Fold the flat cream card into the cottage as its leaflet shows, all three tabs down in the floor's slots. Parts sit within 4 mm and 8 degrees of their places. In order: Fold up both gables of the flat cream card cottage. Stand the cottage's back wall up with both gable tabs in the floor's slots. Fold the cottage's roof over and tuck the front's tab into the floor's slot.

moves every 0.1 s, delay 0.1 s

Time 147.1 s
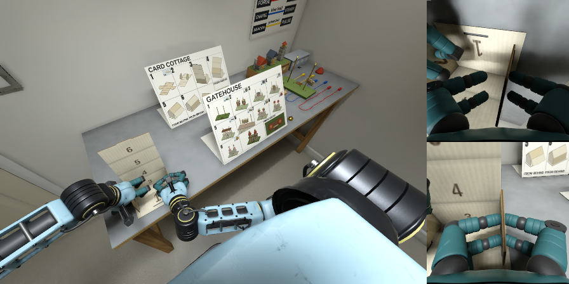C551 R458640316453537580587502550000t519499607i519512607m481514606r481500606e560617279 L434640300505592540419526448028t519522609i519478609m481478609r481523610e389576215

R502503499503500502500 L502501498
R501503499503500502500e502502487 L502502498
R502503499504500502500e502501489
R501502499504500502500 L502502498
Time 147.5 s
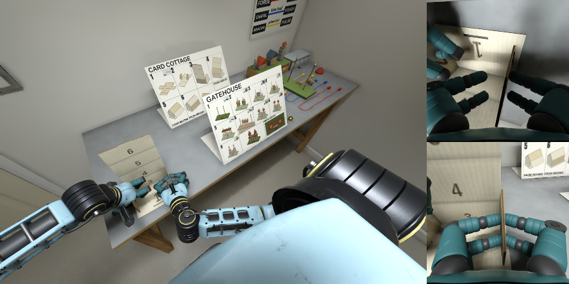C551 R458641316452533581587503550000t519499607i519512607m481514606r481500606e561618276 L434641299505592540419526448028t519522609i519478609m481478609r481523610e389576215

R501502498505500503500e501502477 L502502498
R502503498505500503500e501502464 L502503498
R503503498 Lt500501500
R503503499e500501480
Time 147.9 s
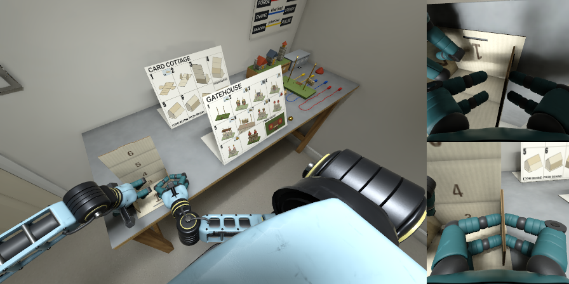C551 R458641315452528583587503550000t519499607i519512607m481514606r481500605e561619269 L435642299505592540419526448028t519522609i519478609m481478609r481523610e390576215

hold
hold
Lt500499500
hold
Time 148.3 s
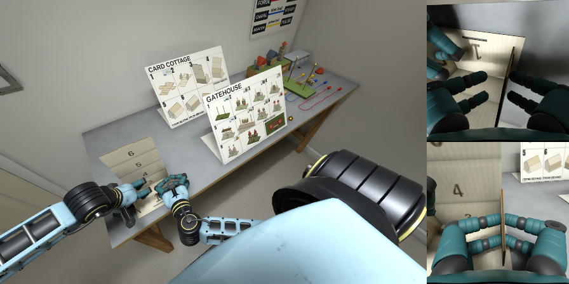C551 R459641315452527583587503550000t519499607i519512607m481514606r481500605e562619264 L435642299505592540419526448029t519523609i519478609m481478609r481523610e390576215

R503502500t500502498i500496497m500497498r500502499 L499500498t500509506i500489507m500489507r500510506
R504502502t500499500i500499500m500500501r500500501 L496499497t500519517i500477521m500477521r500522520
R506502503t500498500i500502500m500502500r500498500 L495499496t500533521i500466521m500466521r500534521
R507501503t500496500i500504500m500504500r500496500 L495498496t500533514i500466514m500466514r500534514
R506500503t500486500i500511501m500510502r500485501 L497495496t500522506i500477505m500477505
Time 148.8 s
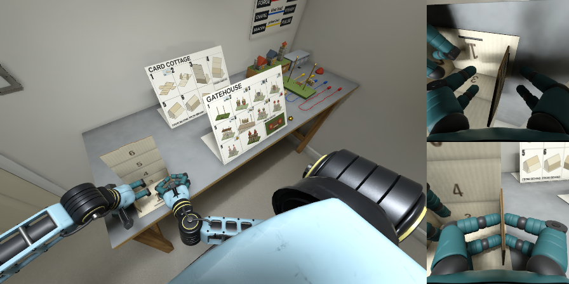C551 R460641316452527583587503550001t519497608i519514608m481515607r481498606e562619264 L433642298505592540418527449080t519549629i519452629m481452629r481548629e389576214

R505498502500500500500t500479503i500523511m500524515r500474504 L499489496499500500500t500510501i500487501m500487501r500513501
R504496500498500498500t500470515i500528523m500531524r500465519 L501480494498499501500t500504500i500495500m500495500r500505500
R505494497495499496500t500466521i500538520m500539520r500462523 L504470493497499501500r500502500
R506491494491499493500t500459518i500533513m500530511r500458518 L505465491495499502500
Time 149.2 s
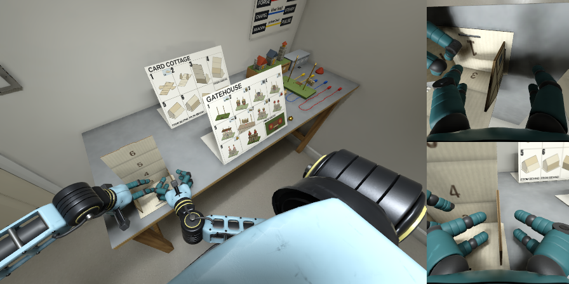C551 R461640316452529583587503550051t519471618i519538624m481540625r481471618e564618264 L433637296504592539419526448112t519565631i519434631m481434631r481566631e388575213

R507487491486499490500t500472510r500470509 L506464490494499502500
R508484489482499487500m500509500 L506466489493500504500e498483511
R508481487479498486500t500494500i500504500 L504470488491502506500e499482514
R507479489478497486500t500497499r500498500 L502475487489504507500
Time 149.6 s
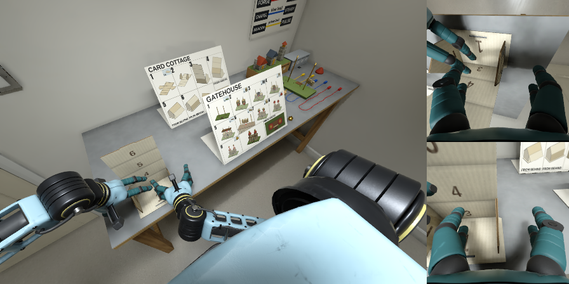C551 R463637313455547576586500550112t519436632i519565631m481565631r481435631e564618262 L434626293501595533418520446112t519566631i519434631m481434631r481566631e387570214

R506476491478495487500e477504503 L499480488488506507500
R505473494478493488500 L495486488489505506500
R505469496477491489500 L490492489490503504500
R505466497476489490500 L485497489492501502500
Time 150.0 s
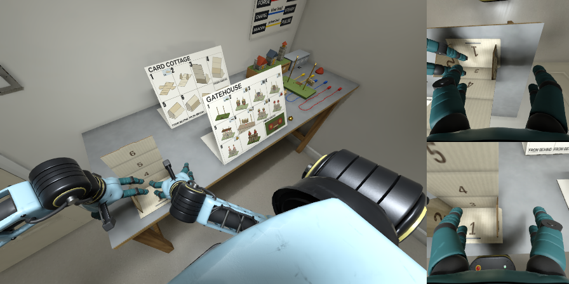C551 R466629310460571558583501555112t519434631i519566631m481566631r481434631e558619261 L433619288495598521414507449112t519566631i519434631m481434631r481566631e387565218

R506464497477487491500 L481500489494500500500
R506461498479484491500 L478501488495500500500
R506463499484482493500 L477501487495500500500
R505474499490486495500 L480501489
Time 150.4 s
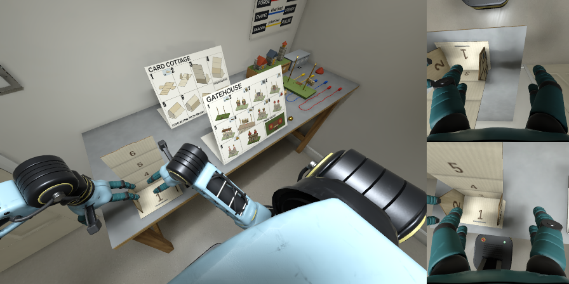C551 R468618309461587532574508567112t519434631i519566631m481566631r481434631e544620266 L427619285495599514414502449112t519566631i519434631m481434631r481566631e386564215

hold
R502496499498498499500
hold
hold
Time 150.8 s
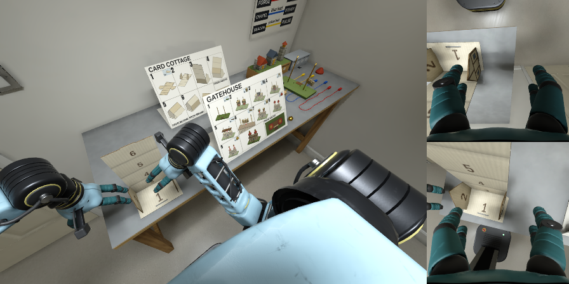C551 R468613308461589522567511574112t519434631i519566631m481566631r481434631e537619270 L422620282495599511414501449112t519566631i519434631m481434631r481566631e385563211

hold
hold
hold
R501500501 L501499499
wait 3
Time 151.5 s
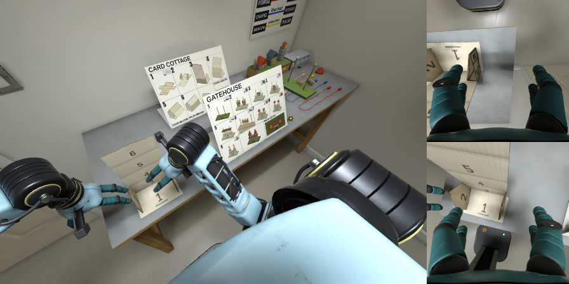C551 R468613309461590522567511573112t519434631i519566631m481566631r481434631e536619270 L422620282494599511414501449112t519566631i519434631m481434631r481566631e385563211

hold
R500499499
R495494498501497502500
R487485497504493505500e497497517
R477474493507487508500e497494534
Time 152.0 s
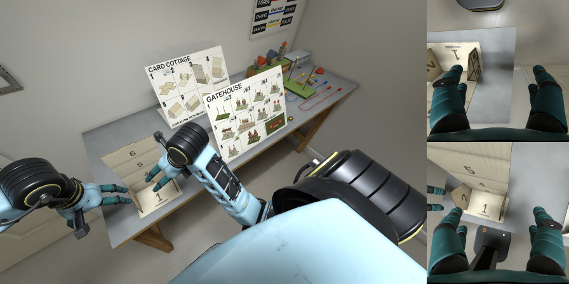C551 R467612309460589522566511574112t519434631i519566631m481566631r481434631e536619270 L422620282494599511414501449112t519566631i519434631m481434631r481566631e385563211

R470465488509481509500e498489552
R469461482509476509500e497481565
R473461476509472506500e498471575
R482467474509471502500e501460581
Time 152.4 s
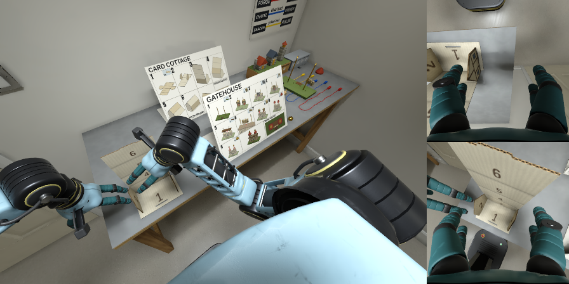C551 R457601304447582521547508588112t519434631i519566631m481566631r481434631e535616285 L422620282494599511414501449112t519566631i519434631m481434631r481566631e385563211

R494476475507473496500e505448581
R508486481505477491500e511438577
R520493490502483486500e517431568
R530497499500490483500e521429556
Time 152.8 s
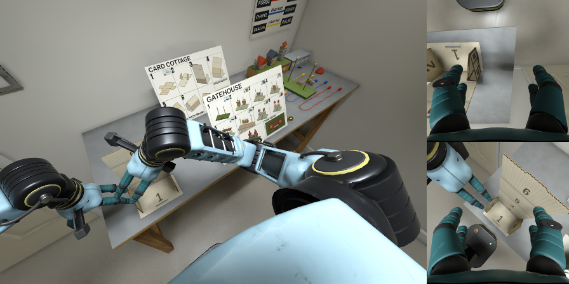C551 R455593296447584514519497598112t519434631i519566631m481566631r481434631e536600311 L422620282494599511414501449112t519566631i519434631m481434631r481566631e385563211

R535497506498497481500e524430545
R536496510497502482500e525437533
R533495511496505485500e523446522
R528495509496505488500e521460514
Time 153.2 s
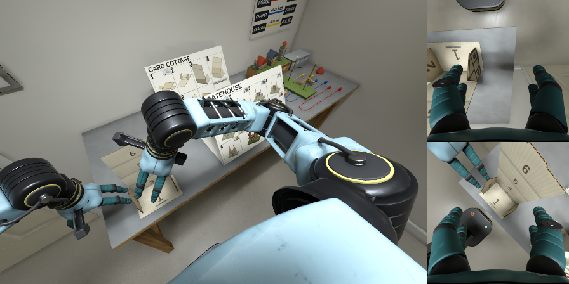C551 R466593298464593511515494599112t519434631i519566631m481566631r481434631e543577328 L422620282494599511414501449112t519566631i519434631m481434631r481566631e385563211

R519496506496504492500e513473507
R511497503e507484503
Re503494501
R502499500500501499500
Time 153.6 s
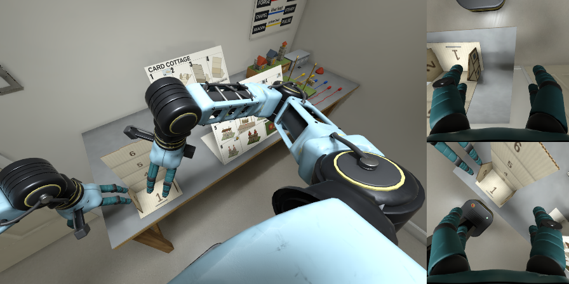C551 R472592300473596509519496598112t519434631i519566631m481566631r481434631e548566332 L422620282494599511414501449112t519566631i519434631m481434631r481566631e385563211

hold
hold
hold
hold
R495492502502492501500 L496501496498498499500
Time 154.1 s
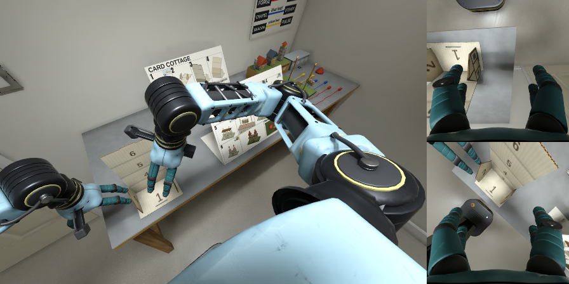C551 R472592300473596509519496598112t519434631i519566631m481566631r481434631e548566332 L422620282494599511414501449112t519566631i519434631m481434631r481566631e385563211

R490484505504484501500 L492503493496496498500
R485480508506478500500 L490506492495496498500
R482481510507477499500 L490509494495497498500
R479484511508477499500 L491514498495499499500
